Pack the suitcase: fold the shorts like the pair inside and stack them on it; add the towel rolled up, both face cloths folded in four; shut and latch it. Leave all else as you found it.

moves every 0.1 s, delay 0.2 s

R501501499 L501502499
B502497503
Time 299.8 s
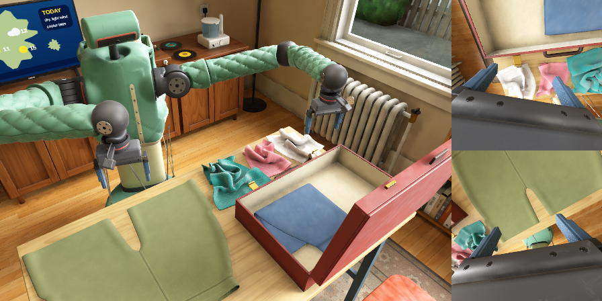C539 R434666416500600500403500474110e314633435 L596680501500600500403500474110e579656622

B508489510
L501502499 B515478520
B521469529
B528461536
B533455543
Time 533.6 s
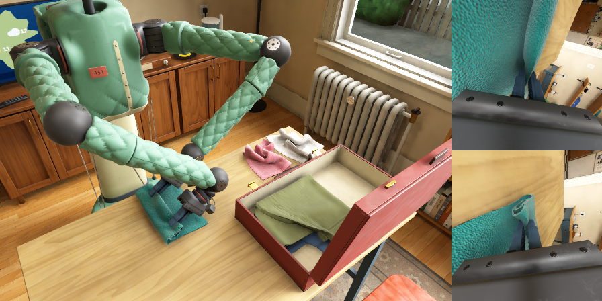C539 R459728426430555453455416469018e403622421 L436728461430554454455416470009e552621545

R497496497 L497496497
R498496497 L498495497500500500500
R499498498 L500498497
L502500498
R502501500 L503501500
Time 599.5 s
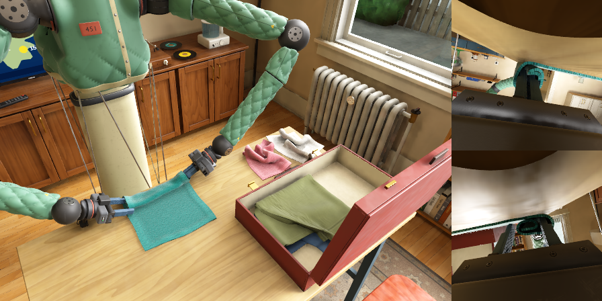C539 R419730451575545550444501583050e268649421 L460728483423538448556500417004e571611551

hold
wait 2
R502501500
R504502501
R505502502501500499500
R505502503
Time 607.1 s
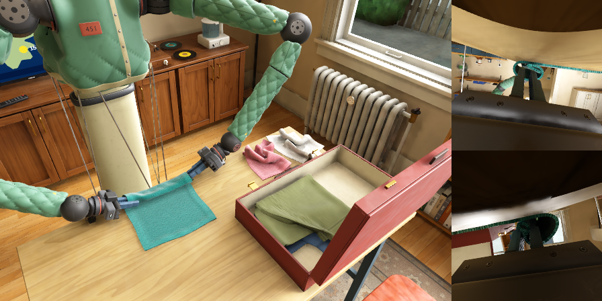C539 R423730456576540551445500583012e270654424 L470727489423537448553492415011e573606558

L510500505499501499500e503496519
L507500503
L505501502499500500500
L503501501
hold
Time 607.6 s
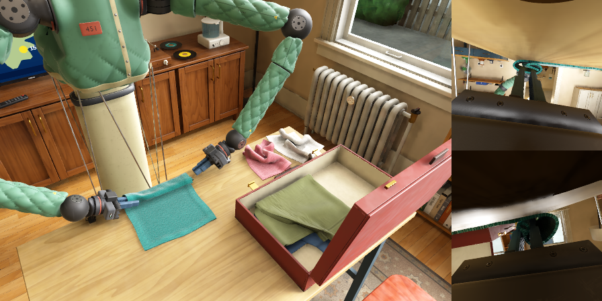C539 R423730456576540551445500583012e270654424 L474726492423537449551489415011e574604563

hold
hold
L503494498498501499503
L505487496496502497504e504489519
L506485496493503495500
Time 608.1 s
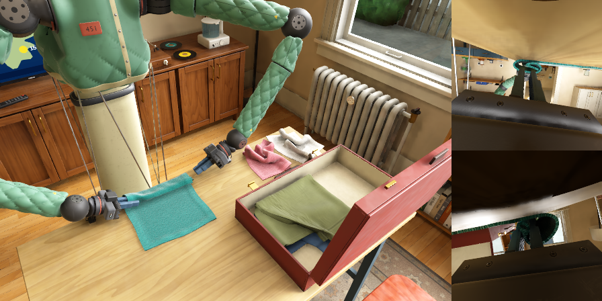C539 R423730456576540551445500583012e270654424 L475725492423537448551487415013e574603564

L506485496490505493500
L505485495488506492500
L505486495487507491504
L506488495483509489500
L505489496478511486500
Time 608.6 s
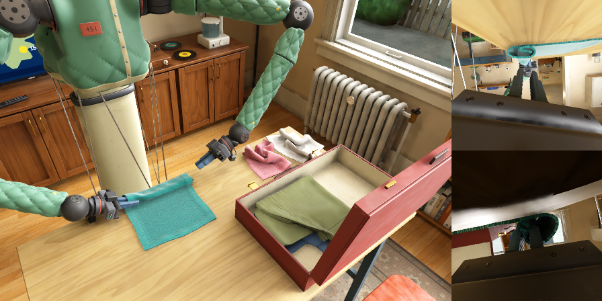C539 R423730456576540551445500583012e270654424 L478716490423537448539464415019e576598570

L504489496476512483500
L505489496474512482503
L505489496473513482500
L504490497472514482500e498507536
L503490497471514481500e496512540
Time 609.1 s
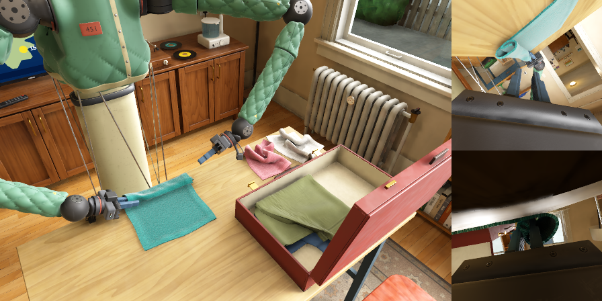C539 R423730456576540551445500583012e270654424 L480709488423537448503421438022e576597580

L504492497469514479504e496510540
L504494497469515479500e496508532
L504497497467516478500
L503500497466516477500
L503501497466516477504
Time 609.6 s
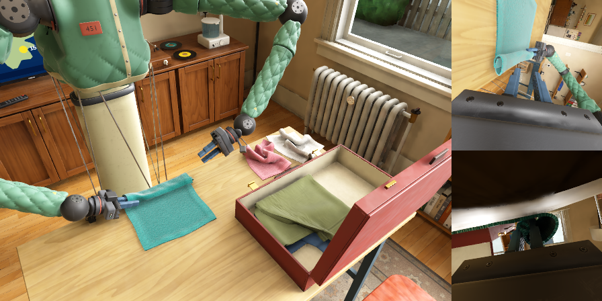C539 R423730456576540551445500583012e270654424 L482704487423537449458409498026e575604594

L503501498465517476500
L502501498465517476500
L502502498464518476500
L502502498464517476503
L501502498463517475500
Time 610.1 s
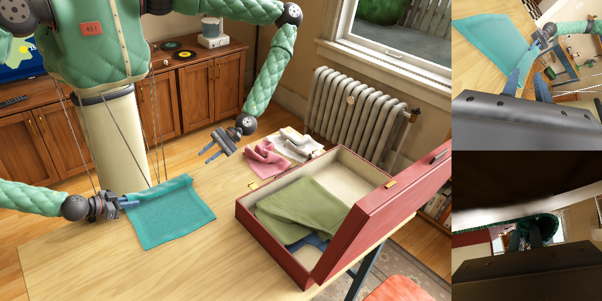C539 R423730456576540551445500583012e270654424 L483704486422537449437457564030e572611602

L501501499464517475500
L501501499464517476500
L500502499464517476504
L500502499465517476500
L500501500466517476500
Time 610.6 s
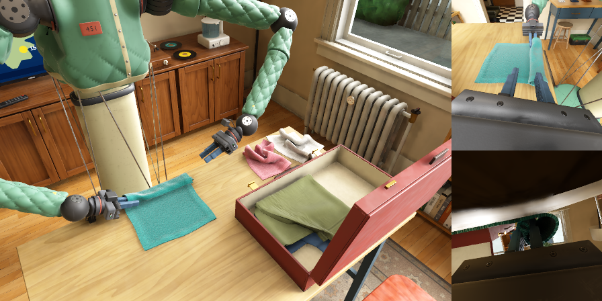C539 R423730456576540551445500583012e270654424 L484704486423537448462537584037e569618609

L500502500467516477500e495503515
L500502500467516478504
L499502500469515479500
L499502500470514480500
L499503500471514481500
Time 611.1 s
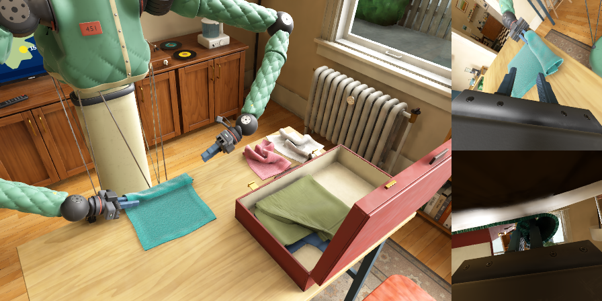C539 R423730456576540551445500583012e270654424 L483704487423538449512588547041e566623614

L498505501472514481504
L498506501474513482500
L498506501476511484500
L498508501477511485500e495503511
L498509502478511486503e496502510
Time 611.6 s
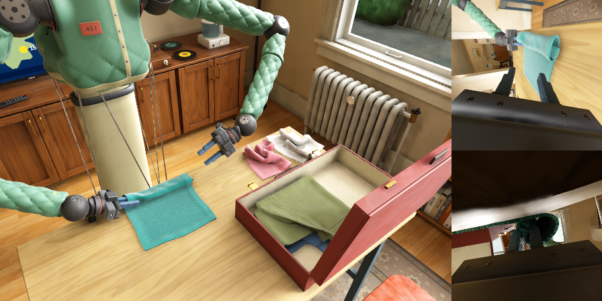C539 R423730456576540551445500583012e270654424 L483706488423537449548587491045e563628618

L498510502479510486500
L498511501480509486500
L498511501481509487500
L498511502482509488504
L497512502482509488500
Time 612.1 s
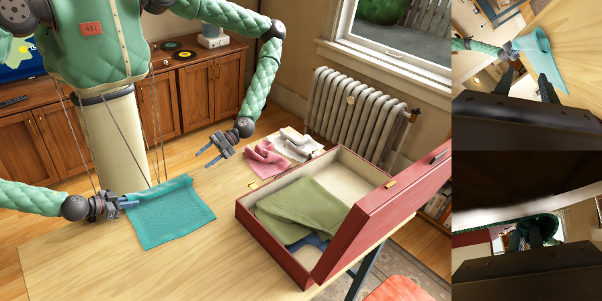C539 R423730456576540551445500583012e270654424 L481710489423537448562561450048e560633620

L497511501484508489500
L499507500491504493500
L500503500497501498500
hold
hold
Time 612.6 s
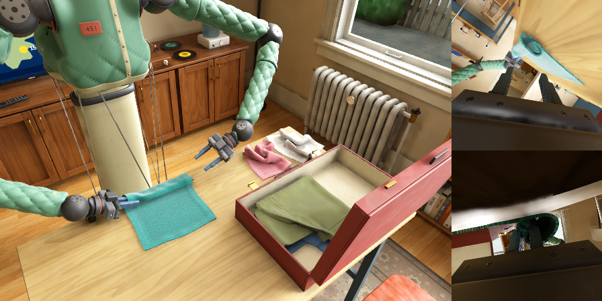C539 R423730456576540551445500583012e270654424 L480714490423537448563537432052e558637622

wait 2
L500505499498501498500
L499509499496503496500
L497513499493504495500
L497515499491504493500
L497517500490505492500
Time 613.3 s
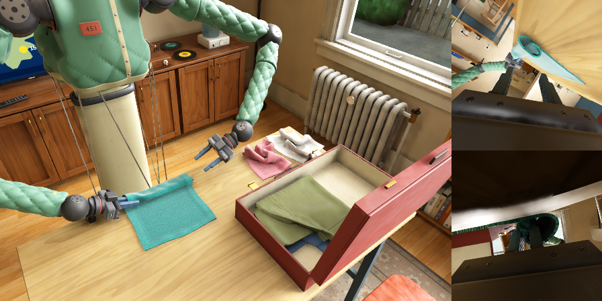C539 R423730456576540551445500583012e270654424 L480716490423538449563532429052e557639622

L497517500490506492500
L497517499490505493500
L497516499491505493500
L497514499493504494500
L499510499495503496500
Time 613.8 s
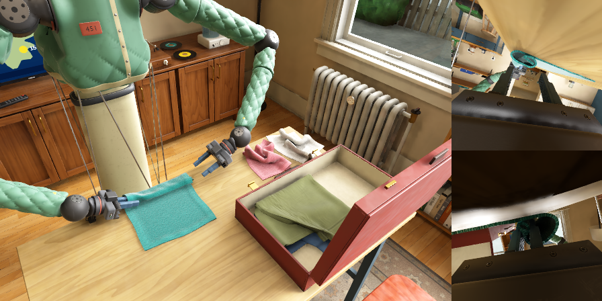C539 R423730456576540551445500583012e270654424 L478724491423538449558509419052e553646622

L500506499497501498500
L500503499499500499500
hold
hold
L500503498
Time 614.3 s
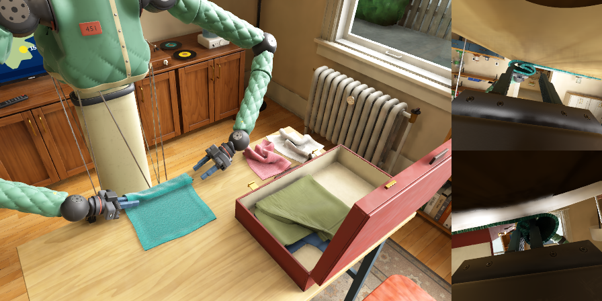C539 R423730456576540551445500583012e270654424 L477727491423539449555500417052e552647622

L499504496501500499500
L498506495501500498500
L498506494501500497500
L497506495502500498500
L495505495502500498500
